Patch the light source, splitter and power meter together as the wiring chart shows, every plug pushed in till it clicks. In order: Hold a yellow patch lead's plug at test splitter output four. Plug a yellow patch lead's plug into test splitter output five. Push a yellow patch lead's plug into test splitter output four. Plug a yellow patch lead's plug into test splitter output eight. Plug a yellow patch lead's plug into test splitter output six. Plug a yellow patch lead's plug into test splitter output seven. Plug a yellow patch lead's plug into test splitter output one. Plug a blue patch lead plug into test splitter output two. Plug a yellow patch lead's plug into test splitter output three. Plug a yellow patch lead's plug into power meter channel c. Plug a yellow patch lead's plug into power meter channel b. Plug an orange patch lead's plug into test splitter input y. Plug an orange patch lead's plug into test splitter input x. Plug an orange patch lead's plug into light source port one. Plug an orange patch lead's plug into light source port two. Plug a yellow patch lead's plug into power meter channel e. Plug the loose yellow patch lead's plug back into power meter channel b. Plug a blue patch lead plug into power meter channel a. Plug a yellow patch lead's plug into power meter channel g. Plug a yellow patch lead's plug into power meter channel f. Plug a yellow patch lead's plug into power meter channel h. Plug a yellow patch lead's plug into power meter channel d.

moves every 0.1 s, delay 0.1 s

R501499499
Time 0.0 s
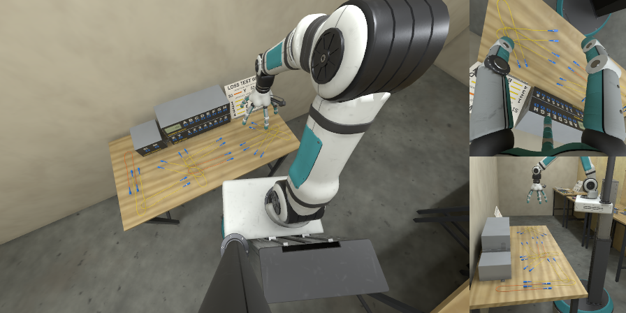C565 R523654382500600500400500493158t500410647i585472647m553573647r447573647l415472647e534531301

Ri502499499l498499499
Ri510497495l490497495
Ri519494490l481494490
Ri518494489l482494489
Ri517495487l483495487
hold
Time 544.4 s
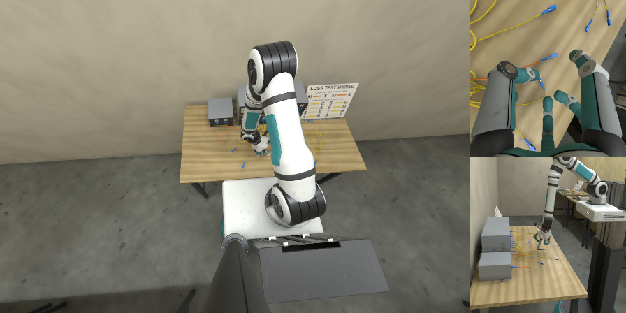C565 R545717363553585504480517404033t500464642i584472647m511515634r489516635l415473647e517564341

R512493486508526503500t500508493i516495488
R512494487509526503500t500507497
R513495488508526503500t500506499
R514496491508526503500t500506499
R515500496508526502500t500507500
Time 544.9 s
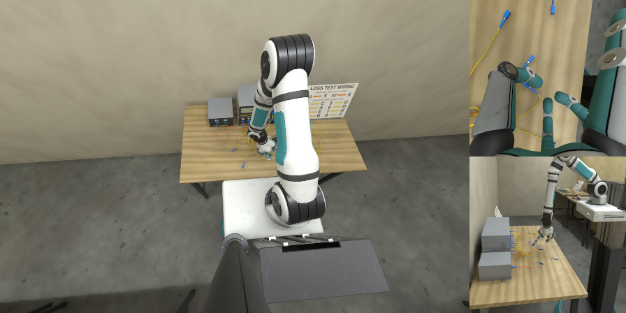C565 R551714357547588493437528428028t500474633i613463629m512516633r488516633l387464629e524560340

R515503500508526501500t500502499i499500501m499499499r501498499l501500501
R513506506509526501500t500501500m500501500r500500499l500499500
R510507509510526502500t500501500m500501500
R509508511510526502500
R508508512509525501500
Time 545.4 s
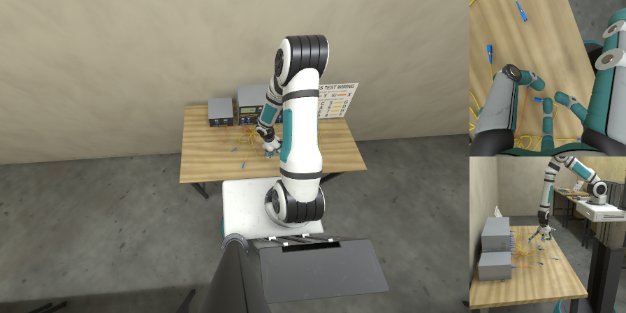C565 R557717359539591487410535473024t500479633i612463630m511516632r489516632l387463629e533561342

R507508512509525501500i501500499l500501500
R507508513510526501500
R508509513510526501500
R508509512509524501500l497499497
R507508512507519501500
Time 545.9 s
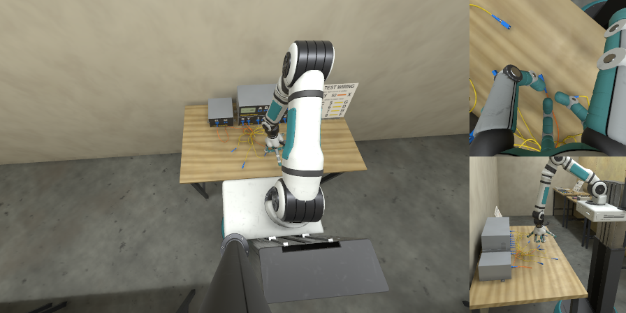C565 R560723366531594486409534524024t500480632i613463629m511517633r488516632l390464632e540565345

R506507510504512501500
R504504506502505501500l498499498
R501501501501501500500
hold
R500499499
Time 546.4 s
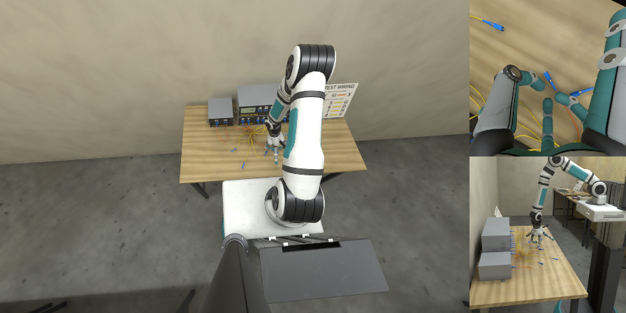C565 R562725370528595487414531540024t500480633i613463629m511517633r488516632l387463629e543569347

R501500500
R501508500
R500517500
R500520500
R500519500500499500500
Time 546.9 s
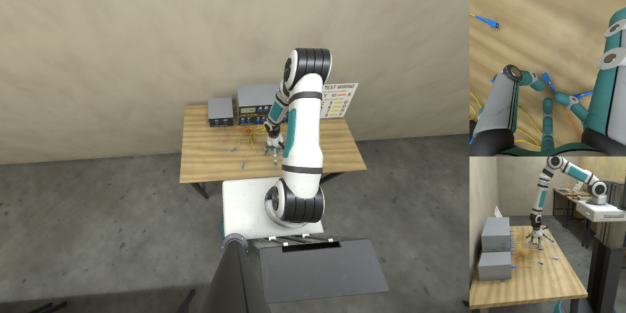C565 R562730370528595487414531540024t500480633i613463629m511517633r488516632l387463629e543572349

R500515499
R500510499
R501505500
hold
Rm500500501r499501501
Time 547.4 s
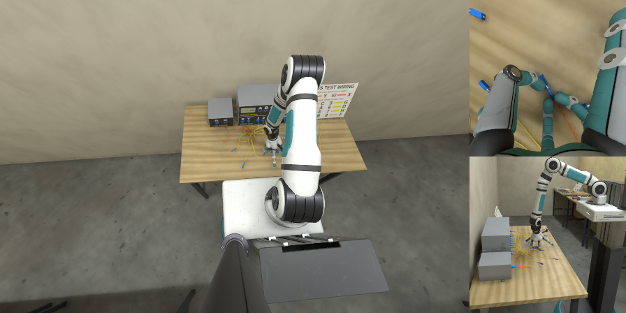C565 R562736371528595487413531539024t500480633i613463629m512516632r489516632l387463629e543578352

hold
hold
Rt500503500m498499500r501499501
Rt500505500m497497500r502497501
Rt500505500m497497500
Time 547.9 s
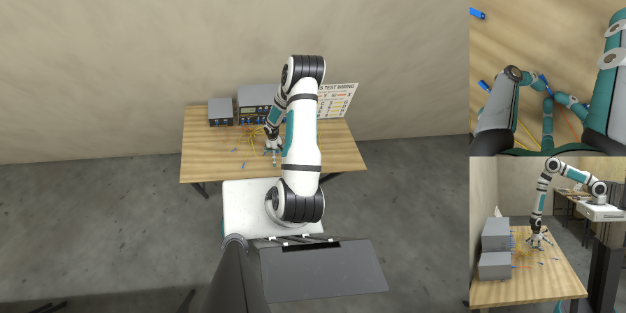C565 R562736371528595487413531539021t500481633i613463629m511515632r489515632l387463629e543578352

Rt500502500m498499500
Rt500502499i498501502m498498499r501498499l501500501
Rt500504498i494502505m498497498r502497498l504502504
Rt500504498i494502505m498497498l508503507
Rt500503498i494502505m498498498r502498498
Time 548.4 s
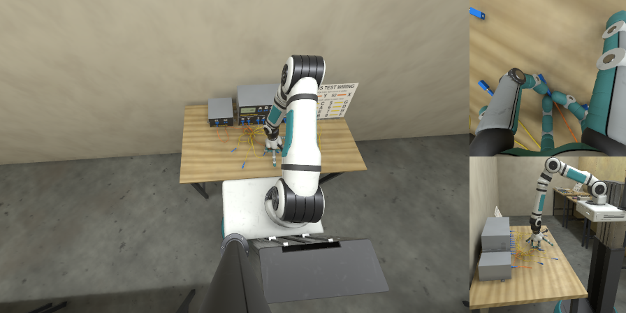C565 R562736371528595487413531539012t500487631i610464632m509511632r491511632l389464631e543578352

Ri494502505m498498499r503498499l507502505
Ri494502505l506502505
Ri494502504r502499499l506502504
Ri494502504l506502504
Rt500500501i493502504l503501502
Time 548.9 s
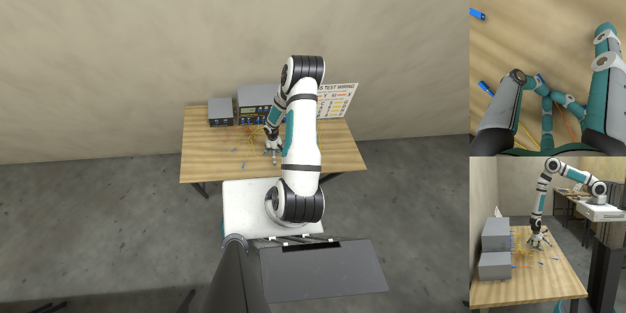C565 R562736370528595487413531539008t500489630i601467639m508509631r492509631l400468640e543578352

R500498499i494502503m498500500r501500500l502501501
R500494499i497501502l501500500
R500485499i501500499l499500499
R501469499t500499501i504499498m499500500
R501463499i506498496r501500500l496498497
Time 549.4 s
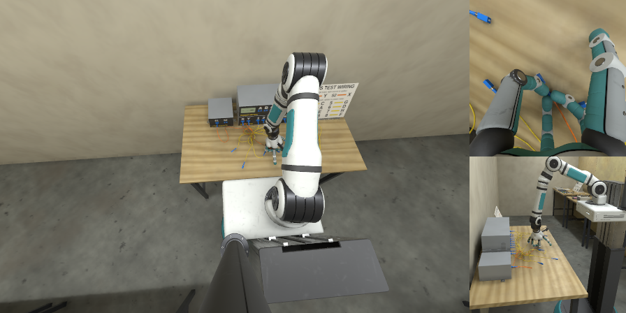C565 R562732370528595487413531539008t500489631i596469642m508510632r492510632l402469641e543576350

R501477499t500499501i507498496l495498496
Rt500499501i507498495r501501500l494498496
Ri506498496m499501500l494498496
Ri505498496l495498496
Ri504498497l496499497
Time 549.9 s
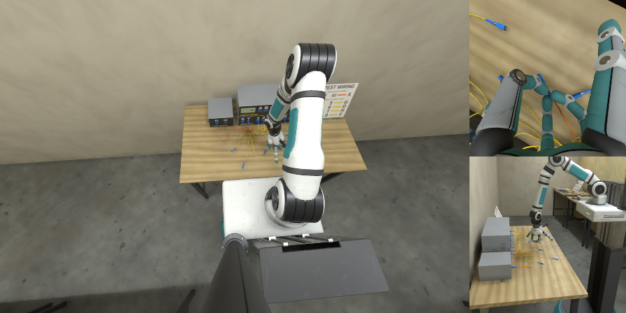C565 R562724370528595487413531539010t500488632i606466635m508510632r492510632l395466635e542568346

Ri500500499l501500500
Ri488504509l513504509
hold
Ri487504508l513505508
Ri486505508l514505507
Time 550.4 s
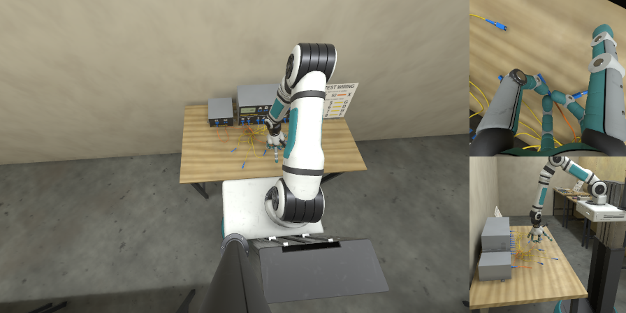C565 R562724370528595487413531539010t500488632i598468641m508511633r492511632l403468641e543568346

Ri486505507l514505507
Ri486505506l514505506
Ri485505505l515505505
Ri485505505l515505504
Ri485505504l515505503
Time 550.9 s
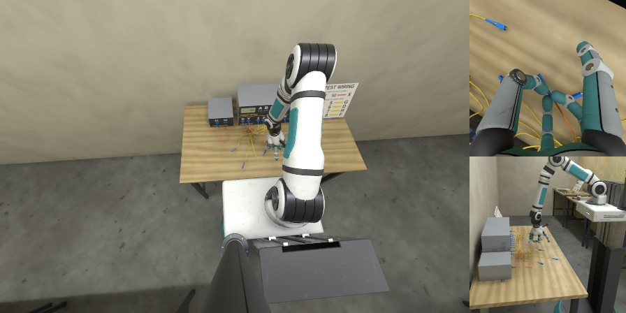C565 R562724370528595487413531539010t500488632i576475651m508511633r492511632l425476651e543568346

Ri485505503l515505502
hold
hold
Ri506498498l498499498
Ri485505500l515505500
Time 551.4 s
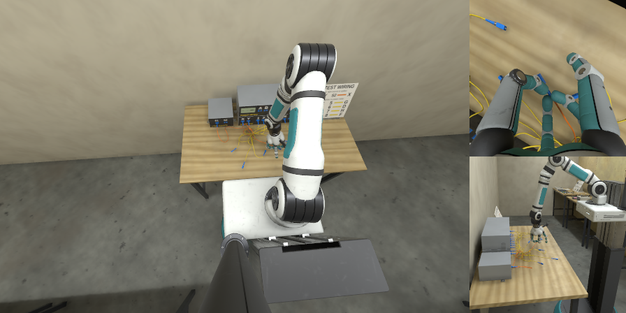C565 R562724370528595487413531539010t500488632i560481654m508511633r492511632l442481653e542568346

Ri485505500l515505500
Ri485505500l515505499
Ri485505499l515504498
Ri485505498l514504498
Ri485505497l512504498
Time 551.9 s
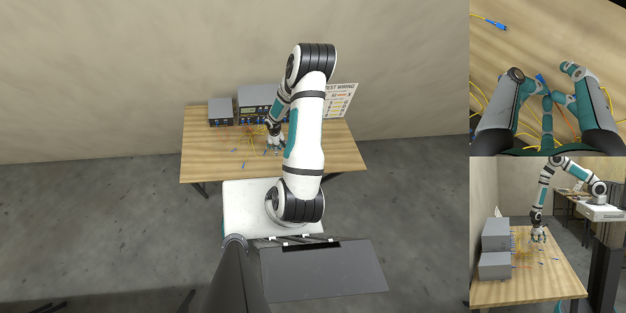C565 R562724370528595487413531539010t500488632i541487654m508511633r492511632l461487652e543568346

Ri485504496l511504498
hold
hold
Rt500496508i494502500l506502500
Ri494502500l506502500
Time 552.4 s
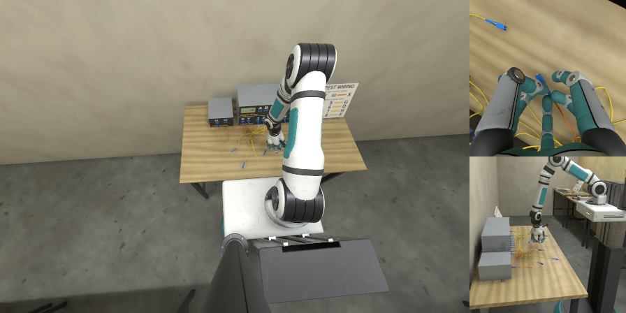C565 R562724370528595487413531539010t500488632i524492650m508511633r492511632l474492649e543568346

Rt500495507i494502500l506502500
Rt500493507i493503499l506502500
Rt500491508i492503498l506502500
Rt500490507i491503497l508502499
Rt500491506i492503497l509503497
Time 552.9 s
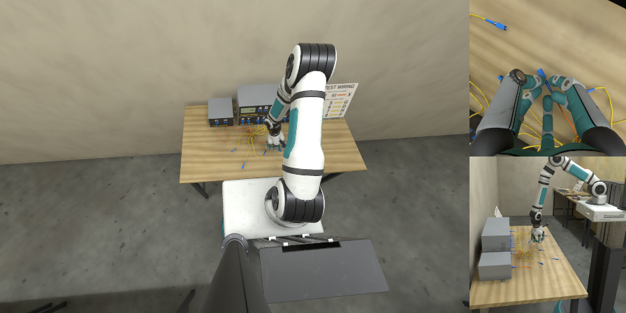C565 R562724370528595487413531539017t500478646i514495649m508511632r492511632l483495650e543568346

Rt500497502l508503497
Rt500502499i497501499
Rl503501499
Rt500502498
Rt500501499
Ri493502495m497495500r504495500l506502495
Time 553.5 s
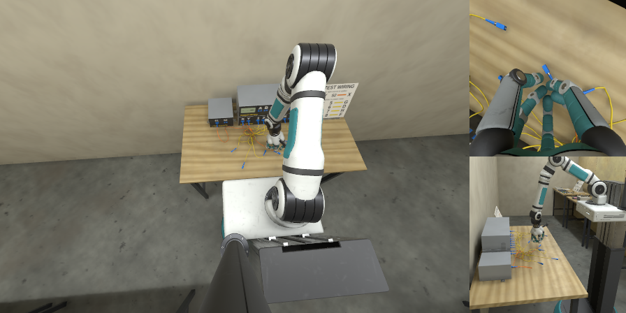C565 R562724370528595487413531539019t500475647i508498647m508511632r492511632l492498647e543568346

Rm500500503r500500503l507502495
Ri493502495m501501504r499501504l507502495
Ri493503495m502503504r498503504l508503494
Ri493503495m502503504r498503504
Ri493502495m502503504r498503504
Ri493501495m502502504r498502504l508501494
Ri493501494m502502504r498502504
Ri492501494m502503503r498503503
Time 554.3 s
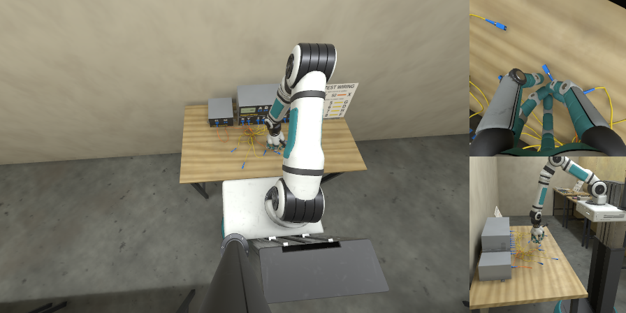C565 R562724370528595487413531539025t500476647i505500644m510515641r490515641l494500644e543568346

Rm503503503r497503503
Rm503503503r497503503l508501495
Rm502503503r498503503
hold
Rt500508500
hold
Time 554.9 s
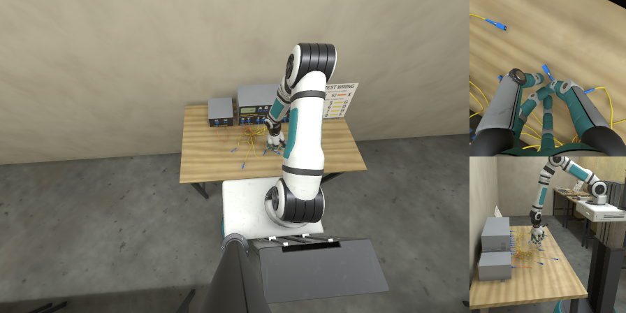C565 R562724370528595487413531539033t500476647i505500643m514520646r486520646l494500643e543568346

hold
hold
Rt500501500
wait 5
R506502494500504500500t500480498i543484512m497496486r502496486l458484512
R510504490500507500500t500479492i596467496l404467495
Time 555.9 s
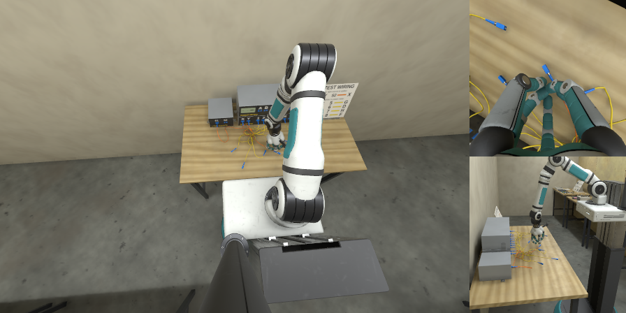C565 R562724370528595487414531540027t500483647i506500643m514519646r486519646l493500644e543568346

R508503493t500488488i601466483l399466482
R504500497t500499489r500501497
Rt500506493i527491481l472491481
Rt500507497
Rt500506499
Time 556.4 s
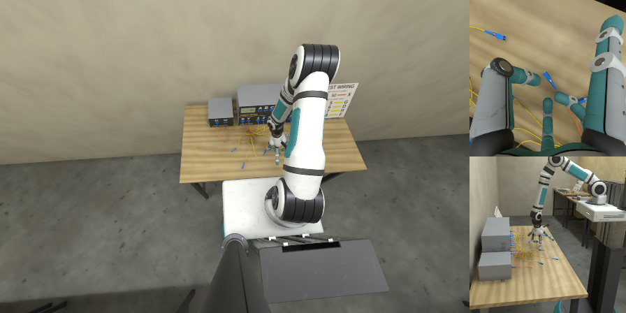C565 R565725368528595485416531544030t500471633i609464633m511516633r488516632l388464630e545568346

Rt500507500
Rt500507500
R500501499t500503499m499499499r501498499l501500501
R500508499t500502500m501500500r499500500l501500500
R500516499r499500500
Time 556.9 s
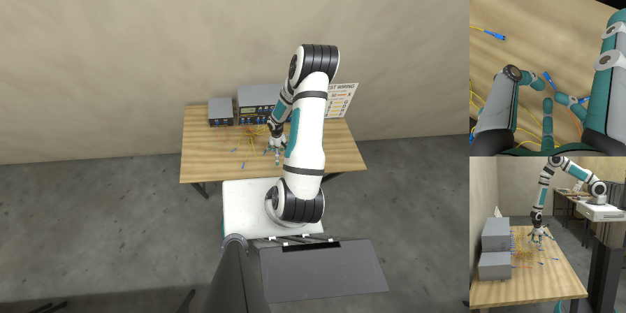C565 R565726368528595485416531544023t500479632i612463630m511515632r489515632l387463629e545569347

R500520500m501501500r500501500l499500499
R500520499l498499498
R501516499l498499498
R501510499l496499496
R501504499
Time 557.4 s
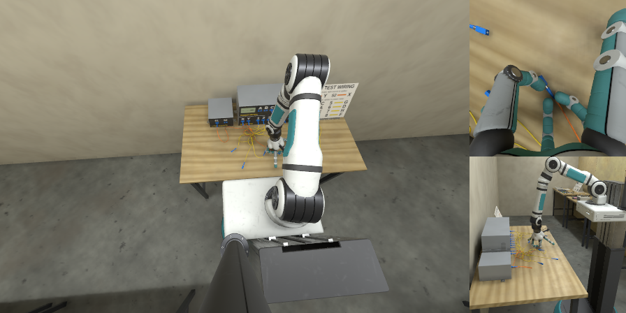C565 R565736368528595485416532544024t500480633i612463630m512516632r489516632l390464632e545577351

hold
Rm499500501r499500501
Rr499501501
R500500499500500500500t500502500r500500501l497499497
Rt500505500m497497500r502497501
Rt500505500m497496500
Rt500504500m497496500r503496500l498499498
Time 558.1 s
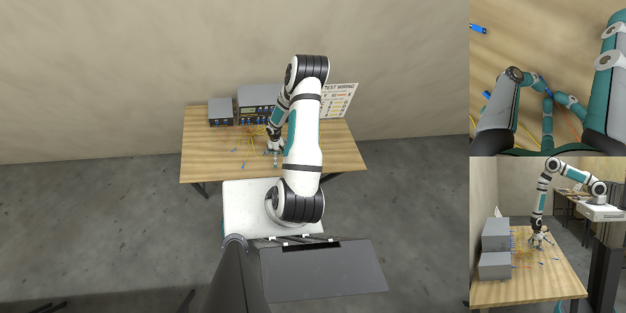C565 R564736368527595485416531544019t500483633i612463630m511514633r489514633l389464631e545578351

R501500499t500502499m499499499r501499499
Rt500504497i498501502m498498498r502497498l501500501
Rt500501500i501500499m499499500r501499500l498499498
Ri501500499
Rm500501500r501501500
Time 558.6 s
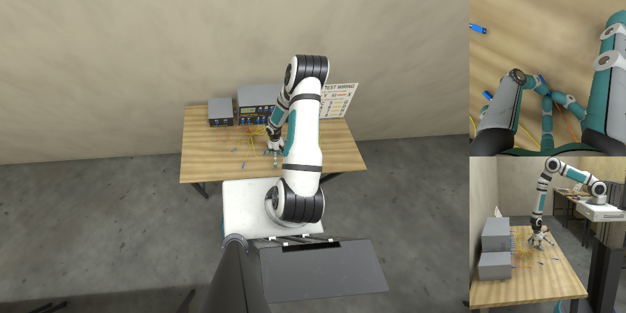C565 R565736368527595485416531544011t500488632i611464631m509511632r491511632l389464631e545578351

Rm499500500r501500500l499500499
hold
Ri502499498
R501498499r502500500
R501495499m498499500
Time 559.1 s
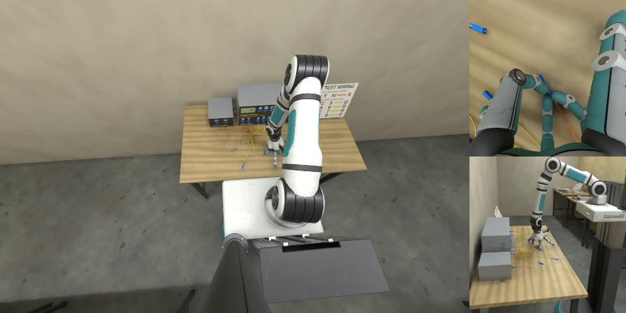C565 R565736368527595485416531544012t500487632i612464630m509511633r491511633l389464631e545578351

R501485499i501500499l498499498
R500469499
R500464499
R500478499m498500499l499500499
hold
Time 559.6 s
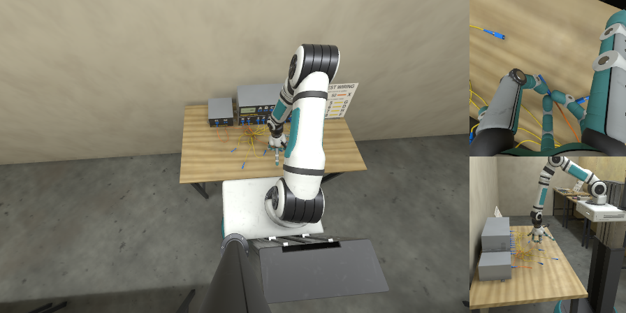C565 R565724368527595486416531544011t500487632i611464631m508511633r492511633l387463629e545568347

Rr502499499
hold
R501499499
Ri505499495m498500498l495499495
Ri503499497l497499497
Ri492503507l508503507
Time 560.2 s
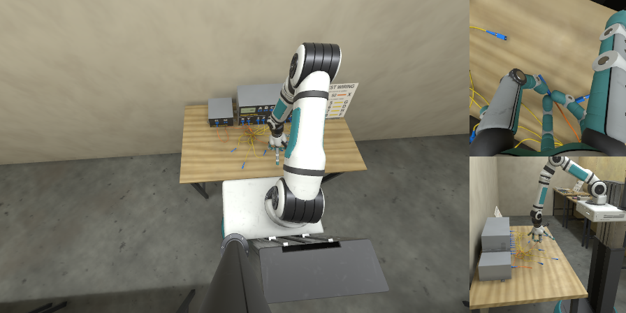C565 R565724368527595485416531544011t500487632i612464630m508511633r492511633l388464630e545567346

Ri490503509l510503509
R500499499i488504510l512504510
Ri487504509l513504509
Ri487504508l513504508
Ri486504508l514504508
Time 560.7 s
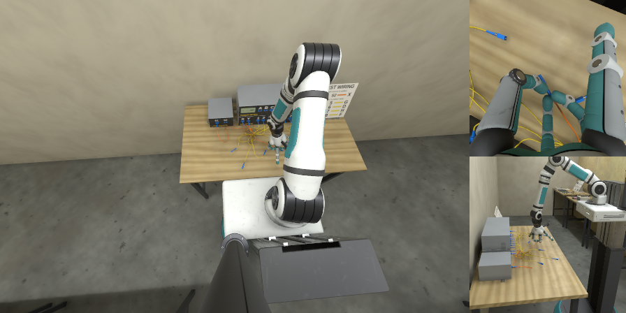C565 R565724368527595485416531544011t500487632i599468640m508511633r492511633l401468640e545567346

Ri486504507l514504507
Ri486505506l514505506
Ri485505505l515505505
Ri485505505l515505505
hold
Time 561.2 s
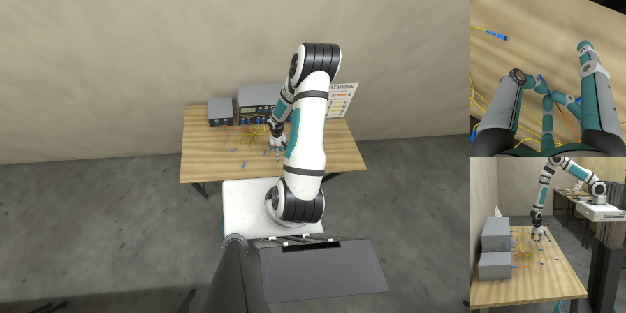C565 R565724368527595485416531544011t500487632i578475651m508511633r492511633l422475651e545567346

Ri489503502l511503502
Ri506498498l494498498
Ri485505502l515505502
Ri485505502l515505502
hold
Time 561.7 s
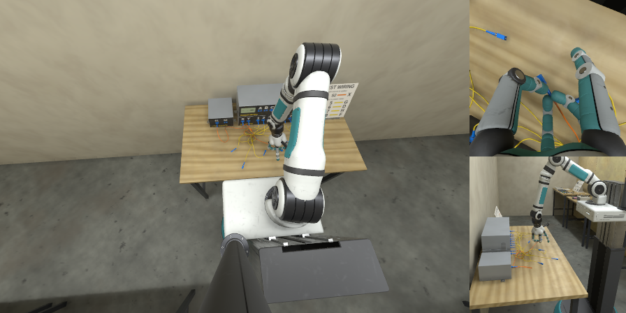C565 R565724368527595485416531544011t500488633i567478654m508511633r492511633l433478654e545567346

Ri485505500l515505500
Ri485505500l515505500
Ri485505499l515505499
Ri485505498l515505498
hold
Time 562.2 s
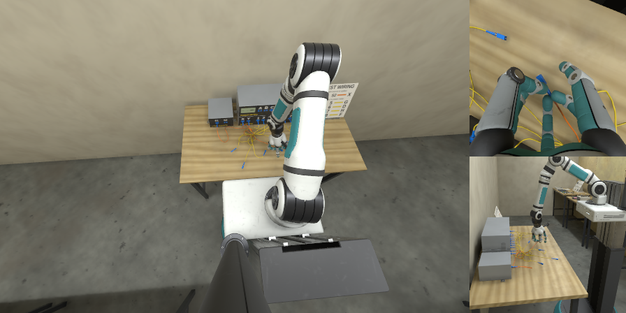C565 R565724368527595485416531544011t500487632i541487656m508511633r492511633l459487656e545567346

hold
Ri505499499l495499499
Ri490503497l510503497
Ri488504496l512504496
Ri487504496l513504496
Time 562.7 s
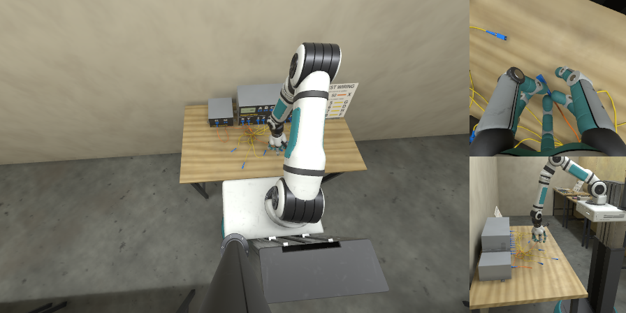C565 R565724368527595485416531544011t500487632i532490653m508511633r492511633l468490653e545567346

Ri492503496l508503496
Ri494502497l506502497
Ri496501497l504501497
hold
hold
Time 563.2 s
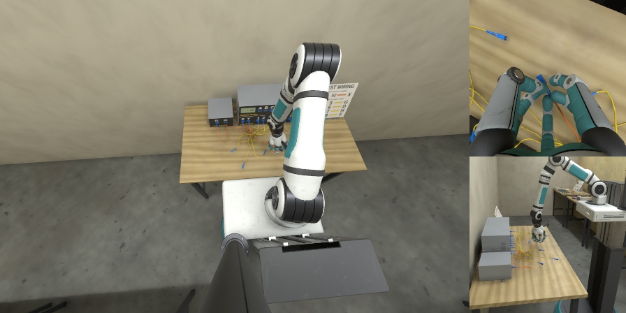C565 R565724368527595485416531544011t500487632i516495647m508511633r492511633l484495647e545567346

Rt500496507i494502500l506502500
Ri494502500l506502500
Rt500498507i494502499l506502499
Rt500498506i495502499l505502499
Rt500497506i495502499
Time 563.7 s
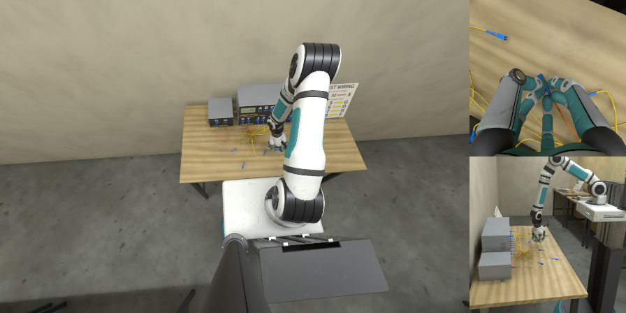C565 R565724368527595485416531544013t500484640i511497647m508511633r492511633l490497647e545567346

Rt500493506i494502499l506502499
hold
Rt500495502i497500499l502500499
Rt500496500i496500497l504500497
Rt500498500i496498497l504499497
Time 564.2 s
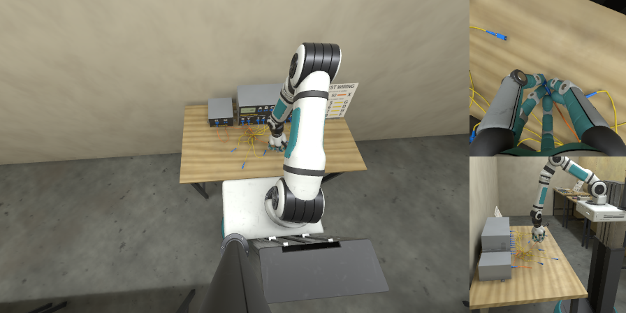C565 R565724368527595485416531544019t500476647i510498648m508512633r492511633l490498648e545567346

Rl506499496
Rt500501500i493499496l508499496
Ri490502494m504505499r496505499l510502494
Rt500502499i487503492m504506501r496506501l513503492
Rt500503498m507510507r494510507
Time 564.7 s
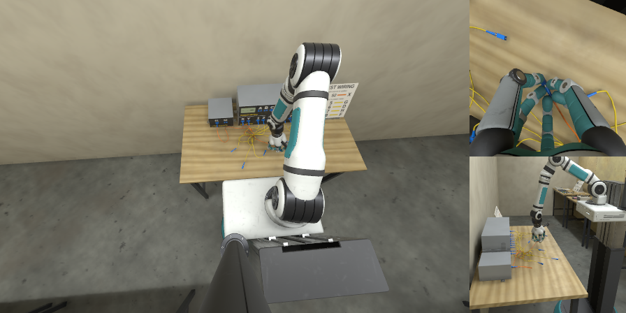C565 R565724368527595485416531544022t500476647i509497647m510513632r490513632l491497647e545567346

Rm505507505r495508505
Rt500503498i488500494m502503504r497504504l512500493
Rt500501499m501501503r498502503
Rt500499500
hold
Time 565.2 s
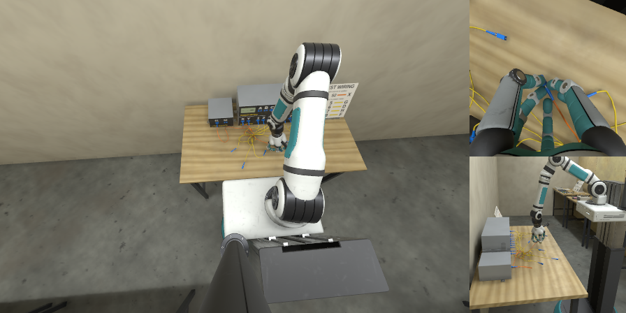C565 R565724368527595485416531544034t500478645i509498647m515521640r484522640l492498646e545567346

hold
hold
Rt500506502m501501501r500500501
hold
Rt500508502
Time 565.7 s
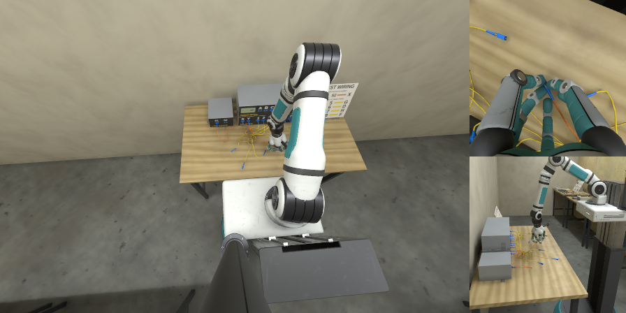C565 R565724368527595485416531544034t500480647i509498647m516522640r484522641l492498646e545567346

Rt500509500
Rt500512498
Rt500511495
hold
hold
